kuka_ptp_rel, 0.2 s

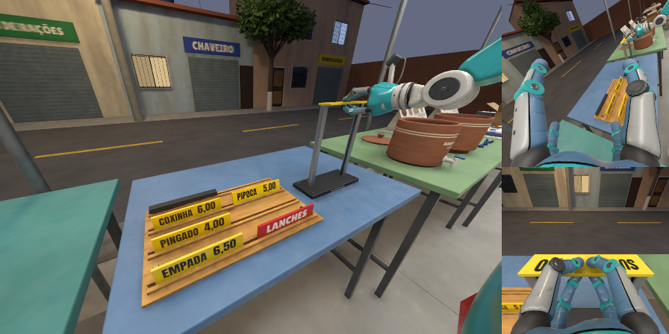R joints 56 118 -102 113 112 39 126, 418 -632 295, 98 -14 -17, -21 -68 -70, 12, tips 0 -12 123, 11 0 124, 0 13 124, -13 0 124. L joints 17 45 2 132 -89 49 -90, 414 177 395, 46 -88 -7, -82 -46 33, 126, tips 0 73 123, 73 0 123, 0 -73 123, -73 0 123. Torso joints 461. Base. Head -37 25. Camera 150 -55 338, 73 -54 -43, -60 -80 0

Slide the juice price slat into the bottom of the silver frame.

R: PTP_REL {A1 0.28, A2 0.70, A3 0.58, A4 0.33, A5 0.16, A6 -0.92, A7 -0.01}
R: GRIP(0.0)
R: SET_thumb({thumb_x 0.0, thumb_y 13.6, thumb_z -6.4})
R: SET_index({index_x -12.1, index_y 0.0, index_z -9.9})
R: SET_middle({middle_x 0.0, middle_y -18.4, middle_z -10.7})
R: SET_ring({ring_x 14.6, ring_y 0.0, ring_z -9.5})
